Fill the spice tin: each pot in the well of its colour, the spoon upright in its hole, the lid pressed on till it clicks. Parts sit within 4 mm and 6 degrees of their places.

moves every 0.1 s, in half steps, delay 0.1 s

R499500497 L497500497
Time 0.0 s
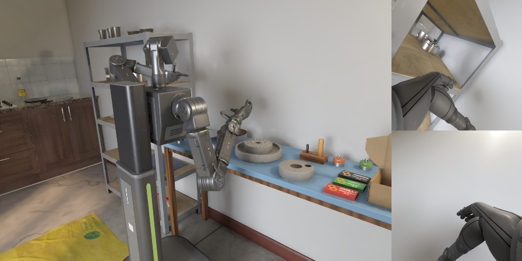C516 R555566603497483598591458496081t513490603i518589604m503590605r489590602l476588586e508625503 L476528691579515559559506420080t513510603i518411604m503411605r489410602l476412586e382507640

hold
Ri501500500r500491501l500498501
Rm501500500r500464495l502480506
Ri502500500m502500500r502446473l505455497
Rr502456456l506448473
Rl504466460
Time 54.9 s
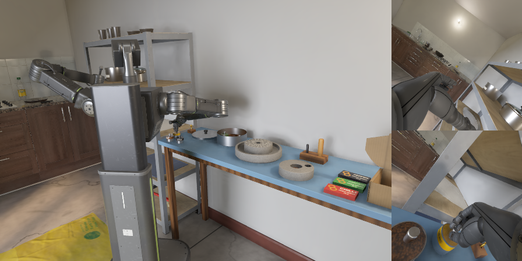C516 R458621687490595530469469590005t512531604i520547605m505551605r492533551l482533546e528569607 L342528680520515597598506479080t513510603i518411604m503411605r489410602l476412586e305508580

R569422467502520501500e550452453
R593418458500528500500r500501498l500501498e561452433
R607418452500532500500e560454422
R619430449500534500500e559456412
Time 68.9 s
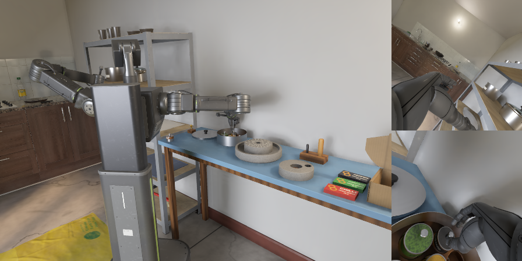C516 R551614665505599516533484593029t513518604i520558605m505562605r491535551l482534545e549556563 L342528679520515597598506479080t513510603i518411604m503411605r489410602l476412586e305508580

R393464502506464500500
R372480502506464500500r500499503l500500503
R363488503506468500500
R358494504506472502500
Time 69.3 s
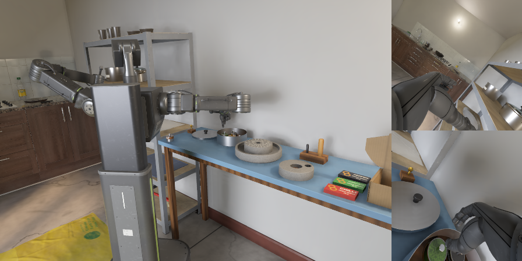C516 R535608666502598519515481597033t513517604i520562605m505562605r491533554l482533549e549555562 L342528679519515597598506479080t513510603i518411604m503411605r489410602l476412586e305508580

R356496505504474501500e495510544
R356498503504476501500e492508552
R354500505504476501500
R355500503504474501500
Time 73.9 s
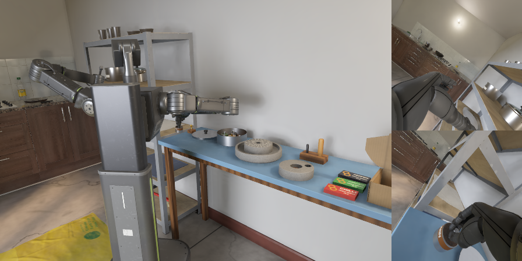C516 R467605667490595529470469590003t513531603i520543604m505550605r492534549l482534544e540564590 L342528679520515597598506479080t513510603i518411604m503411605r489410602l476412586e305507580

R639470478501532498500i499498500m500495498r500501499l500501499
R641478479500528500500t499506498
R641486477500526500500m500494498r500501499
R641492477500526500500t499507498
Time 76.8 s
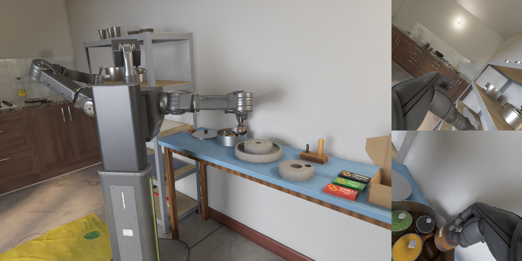C516 R563608655507598521535478591001t513532603i520541605m505550605r492536547l481535543e549552550 L342528679520515597598506479080t513510603i518411604m503411605r489410602l476412586e305508580

R496566499
R497556497
R495542496
R497530497
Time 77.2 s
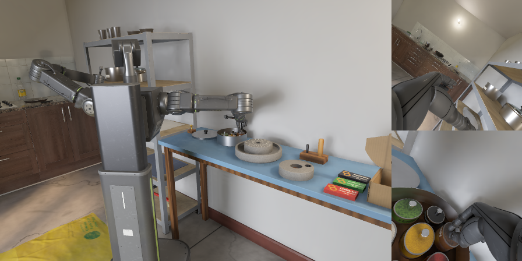C516 R563618655505599515534484593001t513532603i520542606m505550606r492536547l481535543e549554554 L342528679520515597598506479080t513510603i518411604m503411605r489410602l476412586e305508580

hold
hold
hold
hold
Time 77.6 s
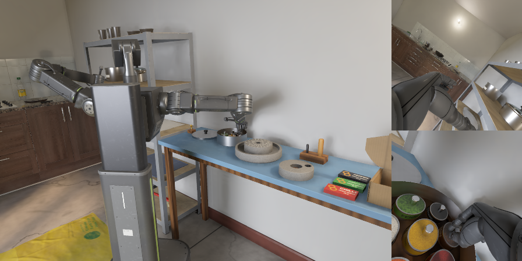C516 R563621655505599515534484593001t513532603i520542606m505550606r492536547l481535543e549555555 L342528679520515597598506479080t513510603i518411604m503411605r489410602l476412586e305508580

Rt499506498m500494497
Rt500502499m500498499
R496498499t500499500i500501500m500501500
Rt500499500i500502500m500501500
R496494499t500498500i500503500m500502500
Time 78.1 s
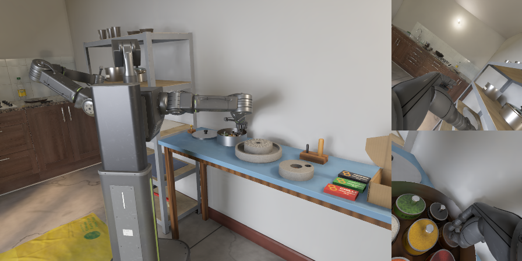C516 R563621655505599515534484593003t513531603i520542605m505551606r492536547l481535543e549555555 L342528679520515597598506479080t513510603i518411604m503411605r489410602l476412586e305508580

R496490499t500497500i500503500m500502500
R496476499t500494500i500507500m500505499r500499501l500499501
R491460501t500488501i501516500m500509499r500498503
R472444516499502497500i500514500m500507499r500499505l501498504
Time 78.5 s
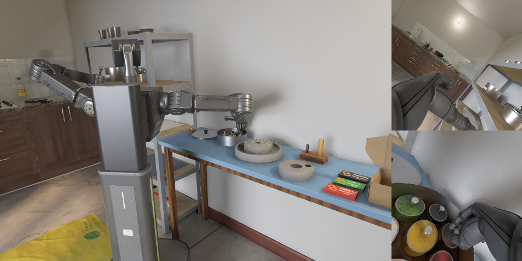C516 R563619655505599515534484593009t513528603i520546605m505554606r492536547l481535543e549555555 L342528679520515597598506479080t513510603i518411604m503411605r489410602l476412586e305508580

R448436534495502494500t500494501m500503500r500499504l500499503
R420446555494502492500i499503500l501499505
R401462568494502492500r500500502
R388478576496500492500r500500502l501499503
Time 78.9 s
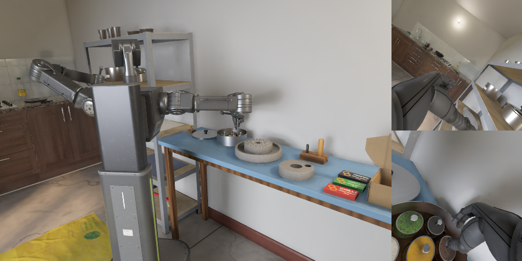C516 R557610659507599513535485593029t513519604i520559605m505560605r492534552l482533547e549555557 L342528679519515597598506479080t513510603i518411604m503411605r489410602l476412586e305508580

R383488581496500492500e484528604
R382492583r500500502l500500501e477524612
R382496583497500495500e468526616
R383498581495500494500r500500502e458526621
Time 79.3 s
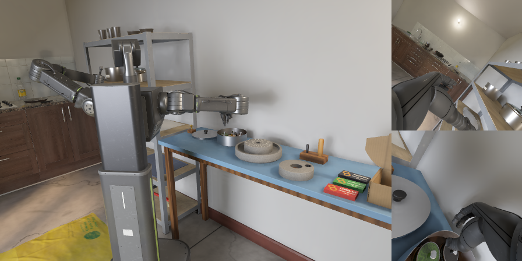C516 R539608672511599511535486593028t513519605i520560605m505560605r492534554l482532550e547559572 L342528679519515597598506479080t513510603i518411604m503411605r489410602l476412586e305507580

R383498581495500494500e450524621
R383500581496502492500e442520618
R383500581
R383500581498500493500
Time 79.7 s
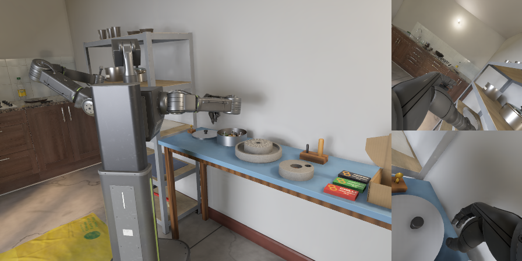C516 R521607685514599508534488593028t513519605i520560605m505560605r492534556l482533550e540562591 L342528679519515597598506479080t513510603i518411604m503411605r489410602l476412586e305507580

R383500581497500495500
R383500581497500495500
R383502581497500495500
R386504577496500492500e389500593
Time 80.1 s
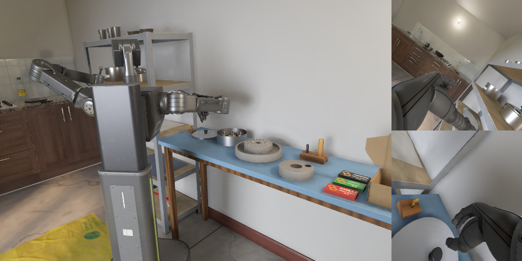C516 R503607698517598506535488593028t513519605i520560605m505560605r492534556l482533550e527565609 L342528679519515597598506479080t513510603i518411604m503411605r489410602l476412586e305507580

R394508572497500491500e386498584
R416514555497500491500e403496564
R442524537498500493500
R469526518497500495500
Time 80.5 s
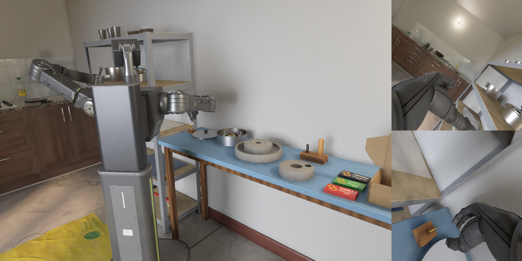C516 R486608710521598503534489593028t513519605i520560605m505560605r492534556l482533550e510565622 L342528679519515597598506479080t513510603i518411604m503411605r489410602l476412586e305507580

R487524507
R496516501
hold
hold
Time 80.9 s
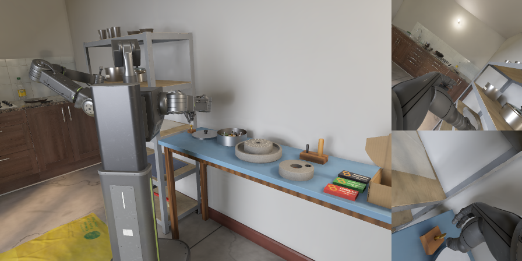C516 R482612713523597502534490593028t513519605i520560605m505560605r492534556l482533550e505566625 L342528679519515597598506479080t513510603i518411604m503411605r489410602l476412586e305507580

hold
hold
R499500497500496500500
R499498497500490500500
R499496496500478500500
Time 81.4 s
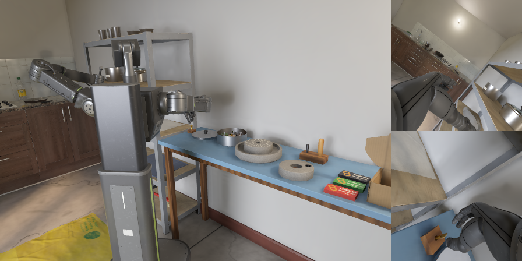C516 R482613713523597502534490594028t513519605i520560605m505560605r492534556l482533550e505566625 L342528679520515597598506479080t513510603i518411604m503411605r489410602l476412586e305507580

R497492495502468501500
R499490496502460501500
R497490495500454500500
R499490496500452500500
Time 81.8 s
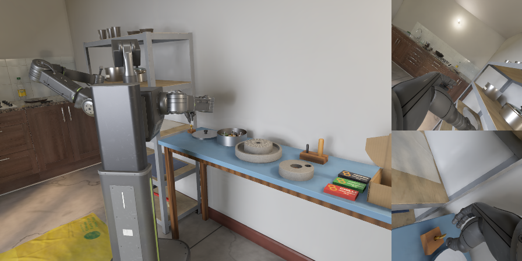C516 R482612712522597506520489597028t513519605i520560605m505560605r492534556l482533550e509566623 L342528679520515597598506479080t513510603i518411604m503411605r489410602l476412586e305507580

R500490494500452500500
R500490494502450501500
R500494494502450501500
R499500496500450500500
